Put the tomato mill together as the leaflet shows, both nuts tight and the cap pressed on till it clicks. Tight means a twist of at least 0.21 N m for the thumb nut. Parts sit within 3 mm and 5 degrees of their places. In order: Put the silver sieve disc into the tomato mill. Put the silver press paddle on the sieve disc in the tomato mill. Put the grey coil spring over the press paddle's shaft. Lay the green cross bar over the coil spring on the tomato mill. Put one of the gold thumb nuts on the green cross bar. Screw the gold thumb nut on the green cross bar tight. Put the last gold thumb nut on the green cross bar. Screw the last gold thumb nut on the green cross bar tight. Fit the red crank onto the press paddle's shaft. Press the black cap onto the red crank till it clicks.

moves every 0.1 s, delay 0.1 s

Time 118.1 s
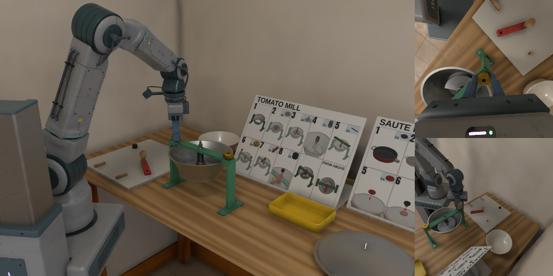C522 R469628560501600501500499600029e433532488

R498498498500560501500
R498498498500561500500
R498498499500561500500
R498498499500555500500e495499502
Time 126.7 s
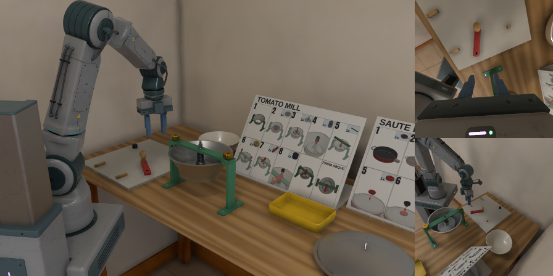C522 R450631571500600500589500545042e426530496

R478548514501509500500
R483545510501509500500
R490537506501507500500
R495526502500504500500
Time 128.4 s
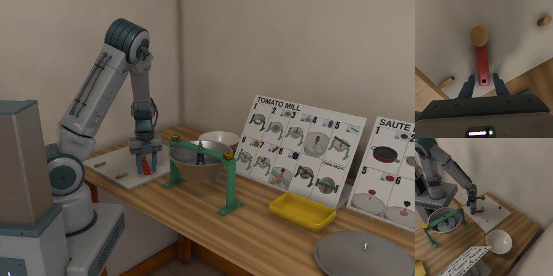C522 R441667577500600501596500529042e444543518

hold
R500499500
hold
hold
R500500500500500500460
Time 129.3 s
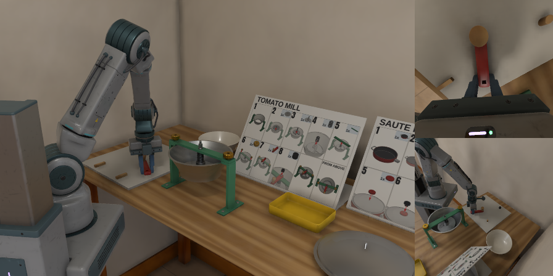C522 R441667577500600501595500530024e444543518

R500480500
R501464499500494500500e486485479
R503450498500485500500e482481470
R506441496500473501500e481482464
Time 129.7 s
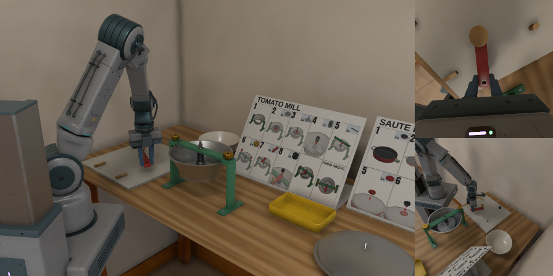C522 R441657577500600501593499536024e441539513

R510437492500463501500e482484462
R516439487500457501500
R524442481499455500500
R532449475499454500500
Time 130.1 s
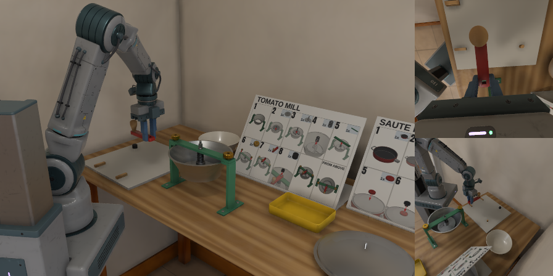C522 R448628571500600501554499584024e431531493

R538456470499454500500
R543464466500455500500e520509459
R547473463500455500500
R551483460500455500500
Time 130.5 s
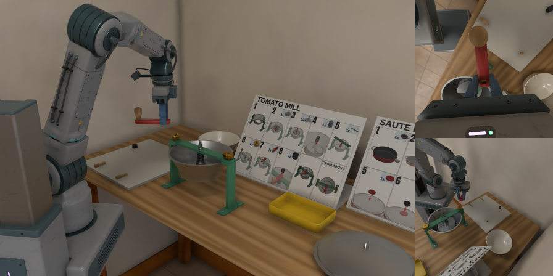C522 R462613560500600501499499600024e433532481

R552494460499454500500
R549506462499457500500e541534463
R542517468500463500500e537534468
R530522477500473500500e527527478
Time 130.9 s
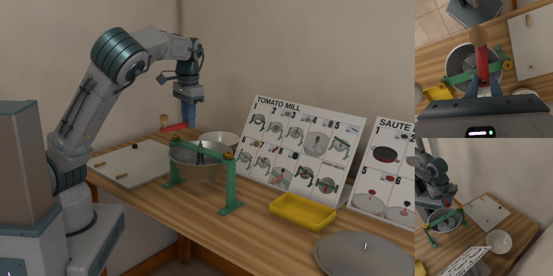C522 R483612544500600500439499579024e449543464

R515522488499487499500e515516490
R505516496499496499500e507507497
hold
hold
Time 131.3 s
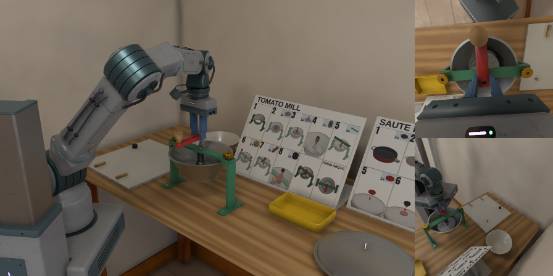C522 R489619539500600500426500567024e457551458

hold
R500500500
R500501500
R500502501500500501500
R500503502
R500504501
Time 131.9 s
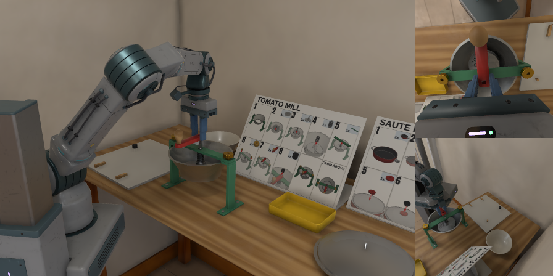C522 R489620539500600500426500567024e457551458

R500505500
R500505500
R500505500
R500505500
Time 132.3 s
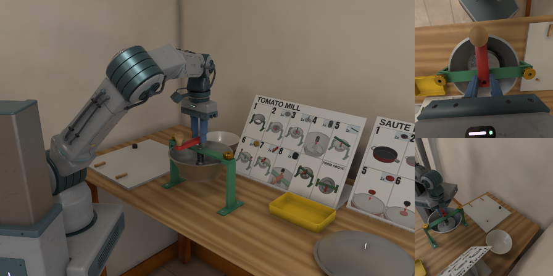C522 R489622540500600500426500567024e458552458

R500505500
R500505500
R500505500
R500505500
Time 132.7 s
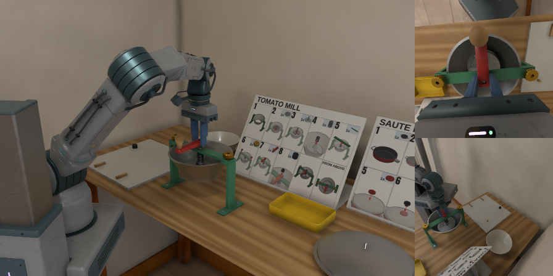C522 R489624540500600500426500567024e459552458

R499505500
R499504500
R500504500
R500505500
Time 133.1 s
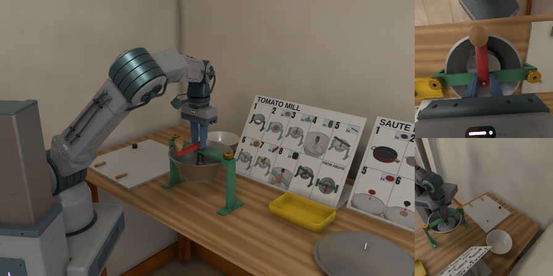C522 R489626540500600500426500567024e459553458

R500504500
hold
R500502500
hold
R500500500
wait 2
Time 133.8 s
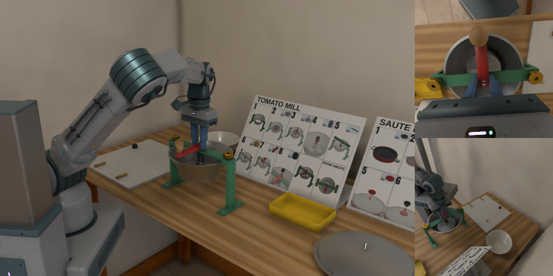C522 R489627540500600500426500567024e460553458

hold
hold
hold
R500500500500500500514
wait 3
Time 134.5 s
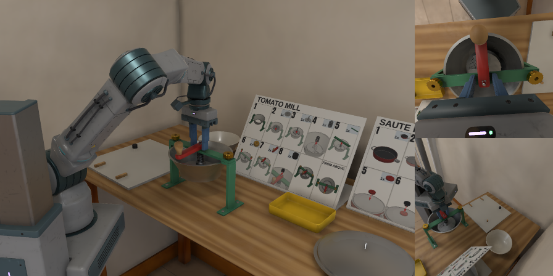C522 R489627540500600500426500567038e460553458

R500499499
R500490500
R499477501
R493471509
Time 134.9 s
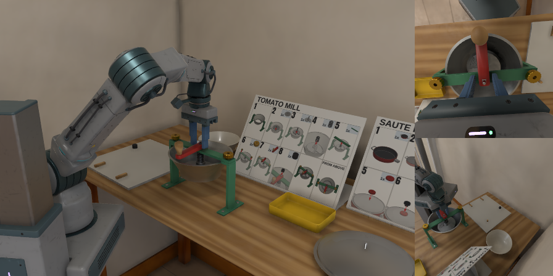C522 R489623540500600500426500567038e458552458

R485472520
R476482535500499500500
R468493546500498500500e504493534
R464502552500498500500
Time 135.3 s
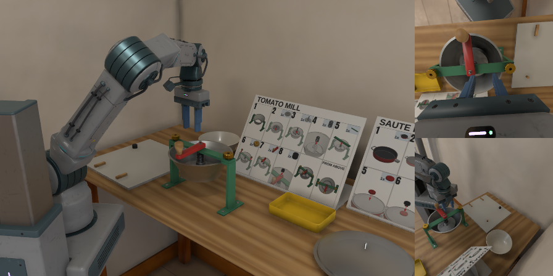C522 R481615550500600500425500566038e456548464

R463506553500497500500
R463509552500497500500
R463512552501497500500
R464517551501498500500
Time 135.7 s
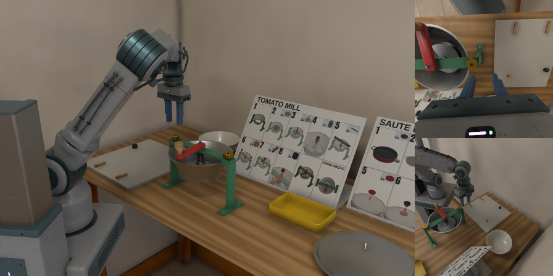C522 R466618572500600500423500563038e458546483

R465523549501498500500
R465526548501497500500e507516551
R466527548501497500500
R466527548500497500500
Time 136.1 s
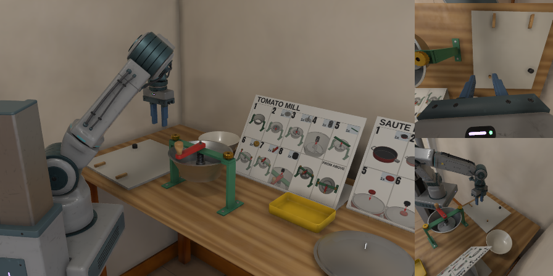C522 R450627593500600500420500560038e460550505

R466526548500497500500
R466527548
R467528548501498500500
R467529548501497500500
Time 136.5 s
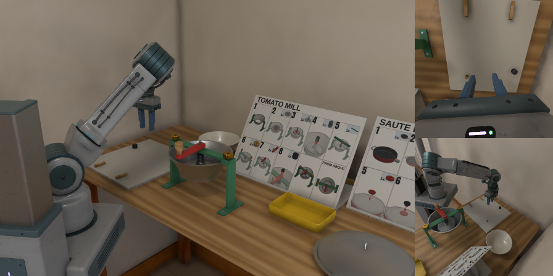C522 R436639614499600500418500558038e459559528

R468530547501497499500
R471530541501498499500
R476529534501498500500
R485525522
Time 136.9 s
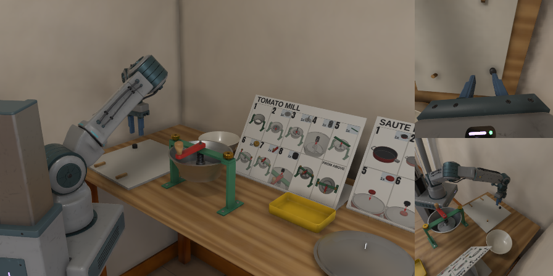C522 R422651632500600500416500555038e451572549

R493519512
R499510504
hold
hold
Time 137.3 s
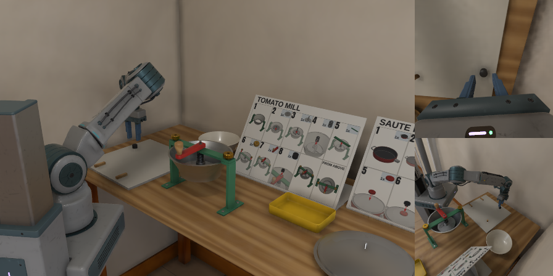C522 R419658637499600501416499554038e448578556

R500500500
hold
R500505500
R500511500
R500516500
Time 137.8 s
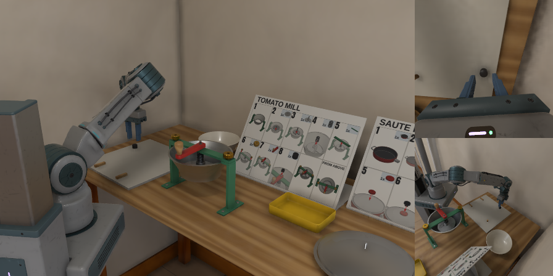C522 R419658637499600501416499554038e449579556

R500518500
R500515500
R500511500
R500506500
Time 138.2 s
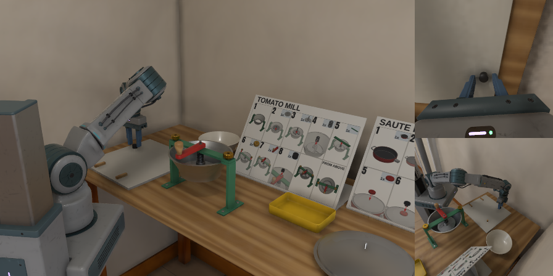C522 R419665637499600501416499554038e449582558

hold
hold
R500499500500499499462
hold
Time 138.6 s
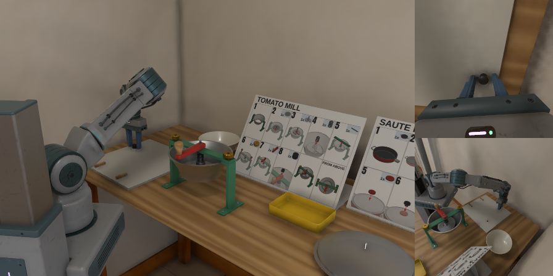C522 R419667637499600501416499554038e449583558

R500500500500500500500
hold
R501499500
R502491497
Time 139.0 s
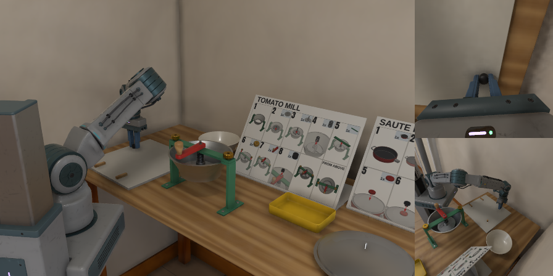C522 R419667637500600501416499554020e449583558

R505481493
R513473482
R522469469
R529467460
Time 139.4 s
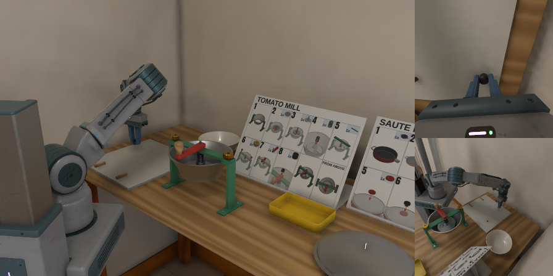C522 R422660634500600501416499554020e451578554

R532468457499499501500
R532469456499498501500
R533469455
R533468454499499500500
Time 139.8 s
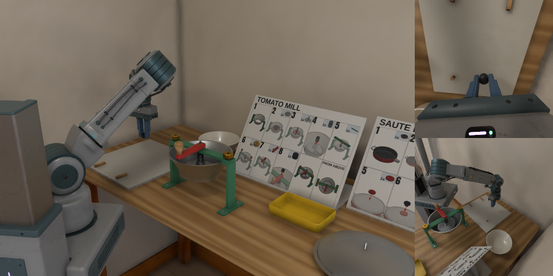C522 R435646616499600501415499552020e460565534

R533469454499499500500
R533469455499498500500
R533469455
R533469455500499500500
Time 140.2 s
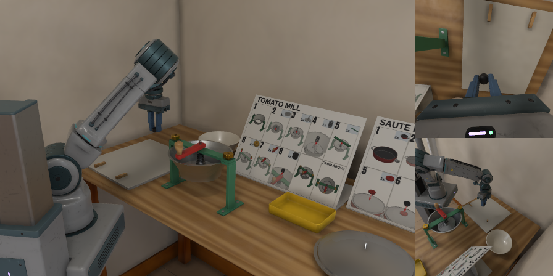C522 R449633597500600501414500551020e463555512

R533469455500499500500
R534471454
R534475453499498500500e498496452
R535480451
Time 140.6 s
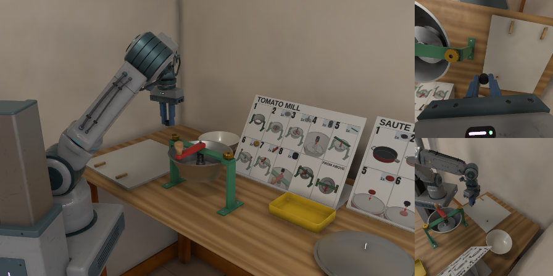C522 R463621578500600501413500549020e461548490

R537484450
R537489449500499501500
R536494449500498500500e499509458
R533503455
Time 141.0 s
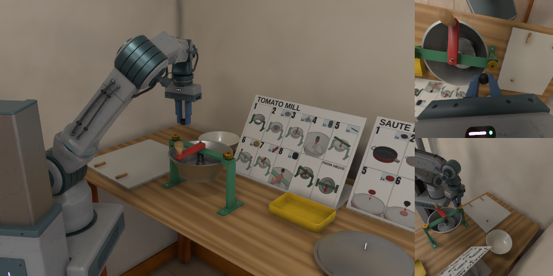C522 R478613557500600501412500547020e459549470

R527511464
R517515477
R507515489
R502510498
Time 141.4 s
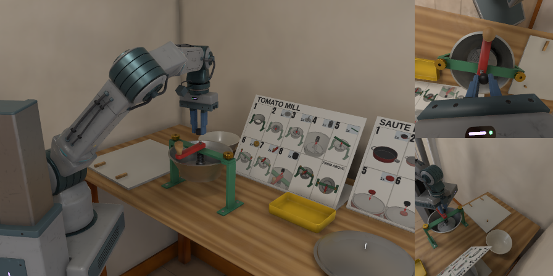C522 R490617541500600501411500546020e460553458

R500504500
hold
R500500500
hold
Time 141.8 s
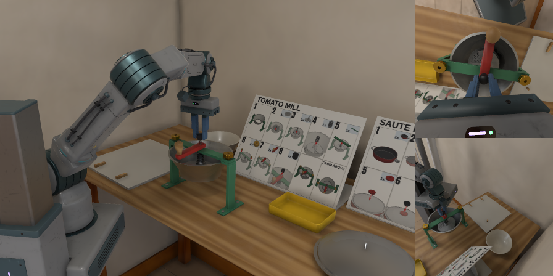C522 R490619540501600501411500546020e460554457

R500501501500499501500
R500502500
R500504500
R500505500
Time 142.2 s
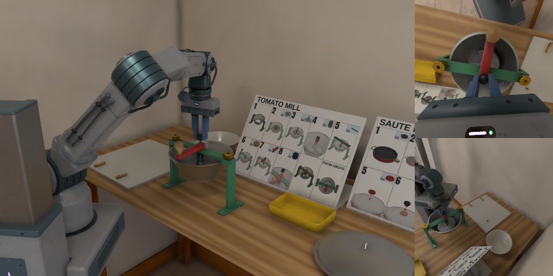C522 R490620541500600501411500546020e461554458

R500505500
R500505500
R499505500
R500505500
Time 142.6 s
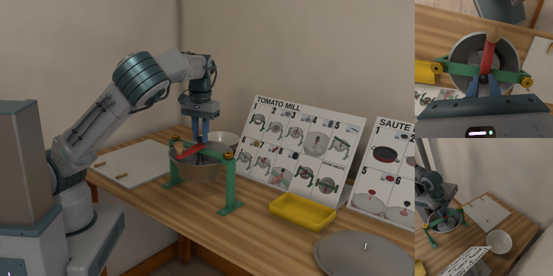C522 R490622540500600501411500546020e461555458

R500504500
R500504500
R499506500
R499508500
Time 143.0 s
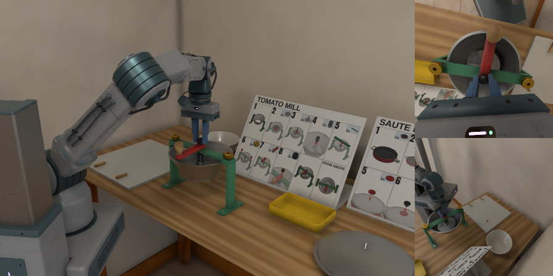C522 R490623541500600501411500546020e461555458

hold
R500500500
hold
hold
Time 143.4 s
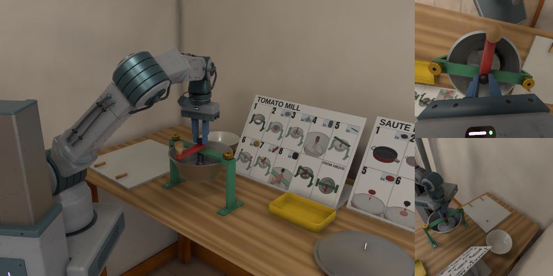C522 R490623541500600501411500546020e461555458

hold
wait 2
R500500499500500500524
hold
hold
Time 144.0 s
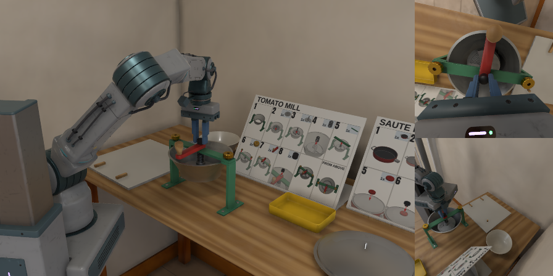C522 R490623541500600501411500546022e461555458

hold
R499496500
R499487500
R500476500
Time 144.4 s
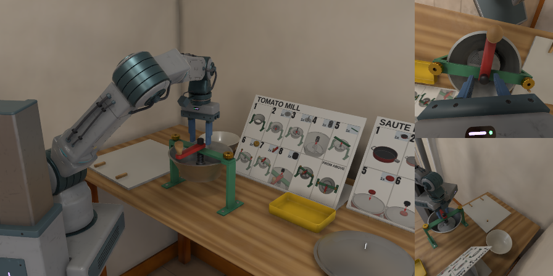C522 R490623540500600501411500546044e461555458

R501465500
R500460500
R500461500e493492504
R500467500e496495504
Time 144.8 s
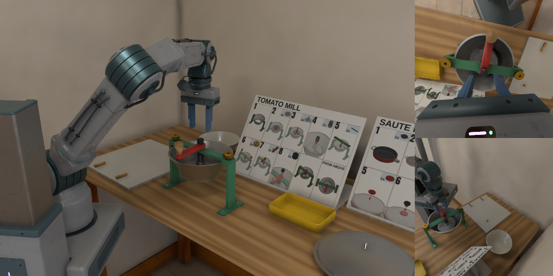C522 R490610540500600501411500546044e457551458

R501477500
R499486501
R499494500
R500498500
